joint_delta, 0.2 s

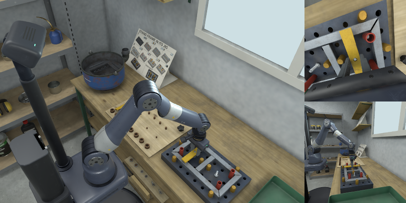R joints 25 45 81 0 54 -25, 507 -209 92, 0 0 -100, -1 100 0, 30. Torso joints 463. Base. Camera -157 -660 1169, 46 56 -68, 78 -63 1

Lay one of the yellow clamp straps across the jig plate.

R501509503500488499470 B500500500
